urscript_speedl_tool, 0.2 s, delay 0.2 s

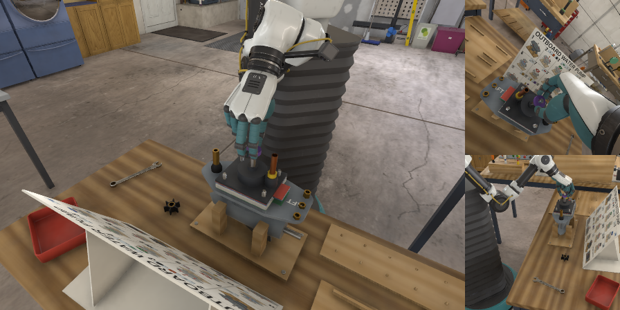R 45 291 408, 0 100 0, -46 0 -89, 23, tips 15 29 124, 24 67 125, 6 67 125, -10 41 57, -22 41 51. Base. Camera 562, 1 61 79, 100 -1 0

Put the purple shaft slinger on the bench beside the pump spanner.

speedl(in_tool([0.002, 0.000, -0.007, 0.00, 0.00, 0.00]), a=5)
rq_move(234)
set_thumb([0.002, 0.011, -0.006])
set_index([-0.001, -0.006, -0.004])
set_middle([0.000, 0.000, 0.000])
set_ring([0.000, 0.000, 0.000])
set_little([0.000, 0.000, 0.000])
set_base([0.000, 0.000, 0.00])
